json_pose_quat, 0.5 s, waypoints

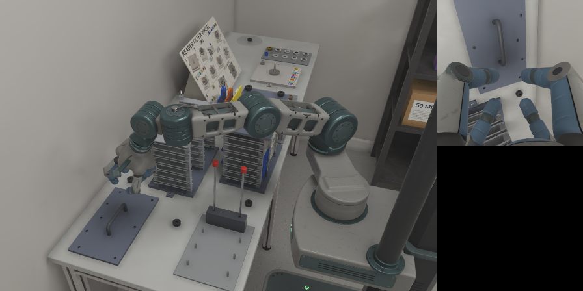R 652 118 161, 39 -7 -92, 55 -78 29, 49, tips 0 -34 158, 34 0 158, 0 34 157, -35 0 157. Base. Camera 163 862 951, 22 -76 -62, -96 -29 1
{"arm": {"position": [0.652, 0.118, 0.161], "rotation": [0.099, 0.927, 0.315, 0.176], "gripper": 0.049, "thumb": [0.000, -0.034, 0.158], "index": [0.034, 0.000, 0.158], "middle": [0.000, 0.034, 0.157], "ring": [-0.035, 0.000, 0.157]}, "base": [0.000, 0.000, 0.000]}

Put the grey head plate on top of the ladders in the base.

{"arm": {"position": [0.651, 0.121, 0.161], "rotation": [0.100, 0.927, 0.315, 0.176], "gripper": 0.050, "thumb": [0.000, -0.034, 0.157], "middle": [0.000, 0.034, 0.158]}, "base": [0.005, 0.000, -0.026]}
